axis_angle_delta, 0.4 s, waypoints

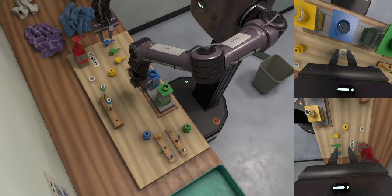R 492 -224 227, 1 0 -100, 100 1 0, 32. L 448 25 117, -8 -2 -100, -21 98 0, 27. Base. Camera 770 558 1168, -26 -40 -88, -86 50 3

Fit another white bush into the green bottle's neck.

right position: 7.8 13.3 0.9; rotation: -0.80 -0.60 0.03 1.0
left position: -3.7 4.1 11.6; rotation: 0.01 -0.01 1.00 19.6; gripper: 1.8
base: 0.0 0.0 0.0
